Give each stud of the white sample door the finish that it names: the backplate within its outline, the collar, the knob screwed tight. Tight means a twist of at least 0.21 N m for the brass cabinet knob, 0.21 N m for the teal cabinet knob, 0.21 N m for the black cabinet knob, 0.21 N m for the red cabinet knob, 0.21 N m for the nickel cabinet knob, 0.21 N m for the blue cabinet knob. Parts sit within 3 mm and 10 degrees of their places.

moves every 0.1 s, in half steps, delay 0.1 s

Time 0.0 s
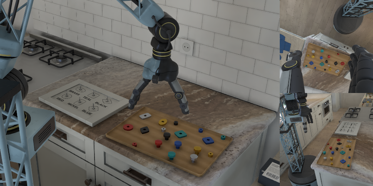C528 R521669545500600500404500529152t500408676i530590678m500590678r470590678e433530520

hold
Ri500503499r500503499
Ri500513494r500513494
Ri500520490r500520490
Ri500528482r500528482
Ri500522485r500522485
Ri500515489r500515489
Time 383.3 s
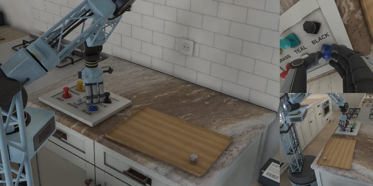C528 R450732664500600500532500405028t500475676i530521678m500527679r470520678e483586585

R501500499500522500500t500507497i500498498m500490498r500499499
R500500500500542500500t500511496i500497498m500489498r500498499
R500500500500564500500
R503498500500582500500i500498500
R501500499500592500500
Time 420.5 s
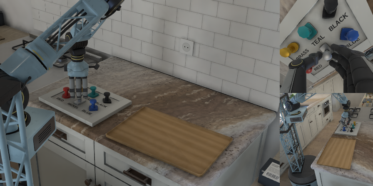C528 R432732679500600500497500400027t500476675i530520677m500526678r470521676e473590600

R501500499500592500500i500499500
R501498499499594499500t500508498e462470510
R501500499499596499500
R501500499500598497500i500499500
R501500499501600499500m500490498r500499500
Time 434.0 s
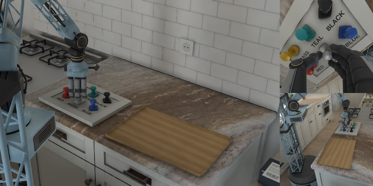C528 R431733680500600500483500401026t500476675i530519676m500526679r470518676e382577622

R501498499501592499500
R503500497500570500500
R501498499500546500500e460524509
R501498499500522500500
hold
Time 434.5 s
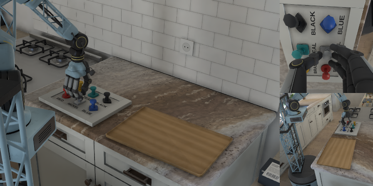C528 R432733680500600500434500425027t500476675i530519676m500526679r470518676e372583624

hold
R500498500500496500500t500505498m500494498
R499498499500490500500t500501500m500499500
R499498499500476500500t500499500i500501500m500501500r500501500
R499498499500460500500
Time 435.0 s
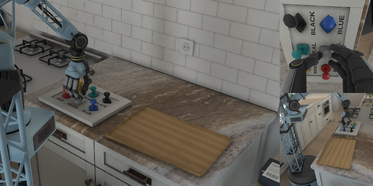C528 R431733679500600500440500420029t500475676i530519676m500527679r470518676e373582624

R499498499500436500500t500499500i500502500m500501500r500502500
R499500499500414500500i500502500m500501500r500502500
R500500497500402500500t500496500i500505500m500504500r500505500
R499500499499398501500t500496499m500503500
R499500499499394501500t500496499
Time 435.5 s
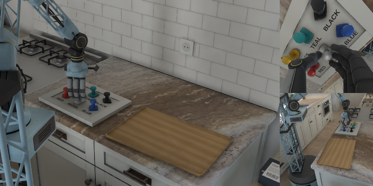C528 R431733679500600500509500400035t500471676i530523676m500530679r470522676e383576622

R500498500499392501500
R501498499500392500500t500499500i500503501m500499499r500503501
R500498500501392501500i500504501r500504501
R499500499500392503500
R501500499499392501500t500500501i500503501r500503501
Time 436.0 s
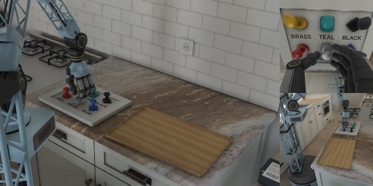C528 R431732679500600500587500451037t500469675i530527677m500530678r470527677e397571619

R500500500499392501500r500502501
R499498499499390501500
R501500499500390503500
R501500499500392503500
R501500499499392501500
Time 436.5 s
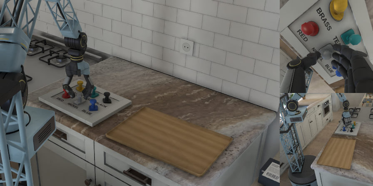C528 R431732679500600500590500544037t500469676i530529678m500530678r470528678e411569616

R501500499500392500500
R501500499501392501500
R503500500500392503500
R503498500499392501500
R500500500499392501500
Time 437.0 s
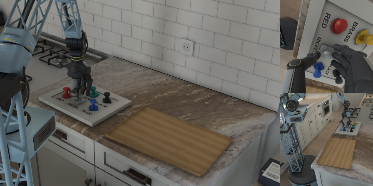C528 R432732679500600500514500599037t500469676i530529678m500530678r470528678e425569613

R500500500500392500500
R503500500500392500500
R501500501499392501500
R501500501499392501500
R501500504500392503500
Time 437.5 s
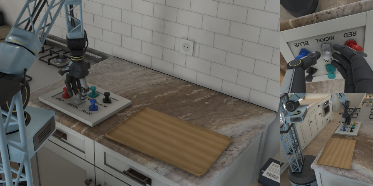C528 R432732679500600500426501568037t500469676i530529678m500530678r470528678e439572609

R500500506500392503500
R499502507500392500500
R497502509500392500500
R494500506500398500500
R496500504500410503500
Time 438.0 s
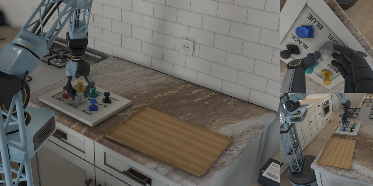C528 R431732681500600500402500479037t500469676i530529678m500530678r470528678e453577607

R494500503501432501500
R496500501500456500500
R496500501500478500500
hold
R500500500
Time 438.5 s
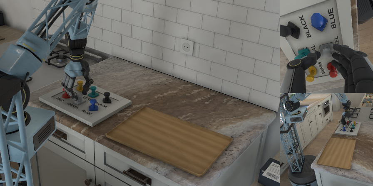C528 R431732681500600500416500445037t500469676i530529678m500530678r470528678e458580606

hold
Rt500508500i500492500m500491500
Rt500523495i500483495m500483495
Rt500526492i500483494m500483494
Rt500526490i500483494m500483494
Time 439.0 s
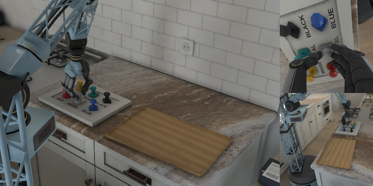C528 R431732681500600500416500446022t500478675i530516675m500524677r470528678e458580606

Rt500528487i500484493m500483494
Rt500529485i500484493
hold
hold
hold
Rm500482494
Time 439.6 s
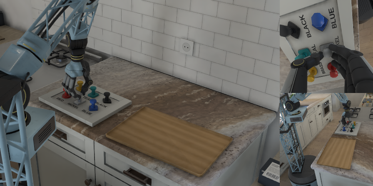C528 R431732681500600500416500446021t500480675i530515674m500525677r470528678e458580606

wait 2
R500500500500508500500
R504502501500518500500
R506502500500536500500
R506502500501554499500
R507502499500576497500e468484507
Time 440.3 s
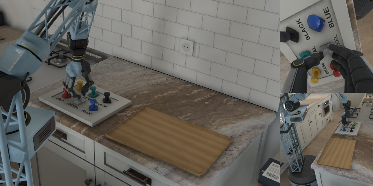C528 R432733682499600500406499467021t500481674i530515674m500526677r470528678e455579606

R508502497500592497500
R508502494500602500500
R508502491501606499500
R507502490500610497500
R506502489499612499500
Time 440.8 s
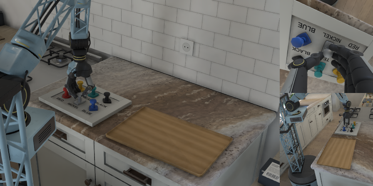C528 R434733680499600500415499553021t500481674i530515674m500526677r470528678e444574609

R503502489499614499500
R501502487500614497500
R498502487499614496500
R496502487499614499500
R494502489499612499500
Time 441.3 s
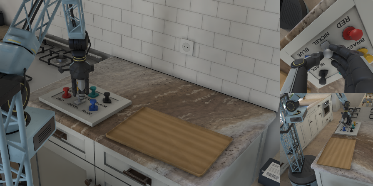C528 R434733678499600501500499600021t500482674i530516674m500526677r470528678e429569612

R491502489499612499500
R489502492499612499500
R489502494499614499500
R487502496499614499500
R487502499497612500500
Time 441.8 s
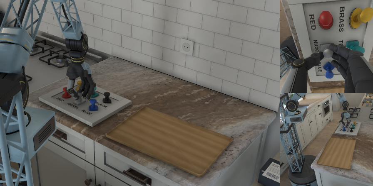C528 R432733676500600501585499553021t500482674i530516674m500526677r470528678e413568615

R487502502497612500500
R489502503499612499500
R490502504499614499500
R490502507500614500500
R494502509500612500500e445518513
